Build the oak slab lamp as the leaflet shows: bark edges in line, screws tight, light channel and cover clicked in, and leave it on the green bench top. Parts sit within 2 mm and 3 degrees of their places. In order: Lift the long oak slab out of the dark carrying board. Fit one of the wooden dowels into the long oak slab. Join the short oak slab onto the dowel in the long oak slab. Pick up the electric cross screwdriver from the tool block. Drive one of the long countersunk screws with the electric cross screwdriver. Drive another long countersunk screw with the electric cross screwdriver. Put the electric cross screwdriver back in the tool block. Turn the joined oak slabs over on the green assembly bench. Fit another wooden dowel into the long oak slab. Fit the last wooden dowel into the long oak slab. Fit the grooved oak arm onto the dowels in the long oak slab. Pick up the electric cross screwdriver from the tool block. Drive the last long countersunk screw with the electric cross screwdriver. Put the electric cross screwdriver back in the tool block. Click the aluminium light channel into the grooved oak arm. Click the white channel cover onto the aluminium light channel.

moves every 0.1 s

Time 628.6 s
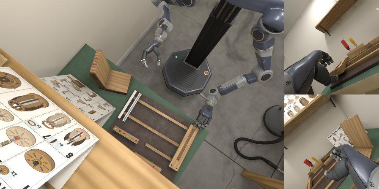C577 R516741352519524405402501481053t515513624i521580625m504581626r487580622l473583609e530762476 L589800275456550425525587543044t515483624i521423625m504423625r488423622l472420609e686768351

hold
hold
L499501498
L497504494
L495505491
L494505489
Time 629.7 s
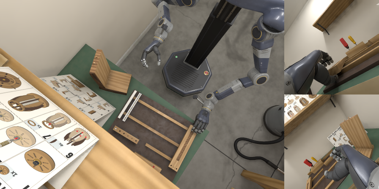C577 R516741352519524405402500481053t515513624i521580625m504581626r487580622l473583609e530762476 L585803267456550426525586543043t515482624i521423625m504423625r488423622l472420609e678767345

L497500494t500502500
L499500497
hold
hold
Lt500501500i500505500m500505500r500505500l500504500
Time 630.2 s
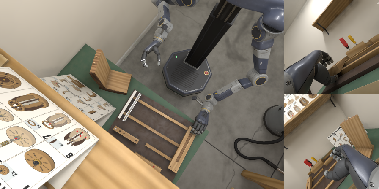C577 R516741352519524405402500481053t515513624i521580625m504581626r487580622l473583609e530762476 L584803266456550426525586543043t515482624i521423625m504423625r488423622l472420609e677766344

hold
Lm500505500r500505500l500504500
Li500504500m500505500r500505500l500504500
Li500504500m500505500r500505500l500504500
Li500504500m500505500r500506500l500504500
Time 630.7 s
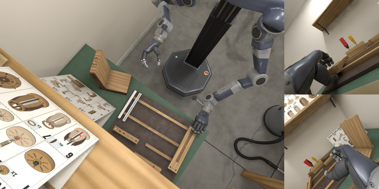C577 R516741352519524405402500481053t515513624i521580625m504581626r487580622l473583609e530762476 L584803266456550426525586543036t515482624i521430625m504431625r488431622l472427609e677766344

Li500504500m500505500r500506500l500505500
Li500504500m500505500r500506500l500505500
Li500504500m500505500r500506500l500505500
Li500504500m500505500r500506500l500506500
Li500504500m500505500r500506500l501506500
